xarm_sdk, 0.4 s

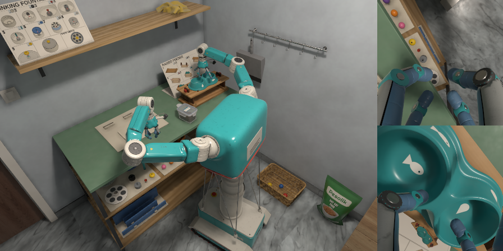R 540 -511 187, 1 1 -100, 27 96 1, 42, tips 0 -28 123, 96 0 109, 0 28 123, -96 0 109. L 368 272 239, 0 -1 -100, -100 -8 0, 29, tips 0 21 123, 21 0 123, 0 -21 123, -21 0 123. Base. Camera -463 985 1167, 48 -60 -64, -82 -57 -7
right.set_servo_cartesian([540.4, -510.6, 186.5, 179.1, 0.3, 164.6])
right.set_gripper_position(281)
right.move_thumb(0.0, -27.6, 123.0)
right.move_index(96.0, 0.0, 108.6)
right.move_middle(0.0, 27.6, 123.2)
right.move_ring(-96.2, 0.0, 108.6)
left.set_servo_cartesian([368.2, 271.8, 238.9, -179.8, -0.4, -85.3])
left.set_gripper_position(193)
left.move_thumb(0.0, 21.0, 123.0)
left.move_index(21.2, 0.0, 123.0)
left.move_middle(0.0, -21.0, 123.4)
left.move_ring(-21.3, 0.0, 123.2)
base.move(0.0, 0.0, 0.0)

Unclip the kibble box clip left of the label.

right.set_servo_cartesian([540.2, -510.3, 198.3, 179.2, 0.2, 164.6])
right.set_gripper_position(282)
right.move_thumb(0.0, -27.2, 123.0)
right.move_index(95.6, 0.0, 108.8)
right.move_middle(0.0, 28.4, 123.2)
right.move_ring(-95.6, 0.0, 109.1)
left.set_servo_cartesian([368.3, 271.8, 238.9, -179.8, -0.4, -85.3])
left.move_thumb(0.0, 20.6, 123.0)
left.move_index(21.6, 0.0, 122.8)
left.move_middle(0.0, -20.9, 123.4)
left.move_ring(-22.2, 0.0, 123.0)
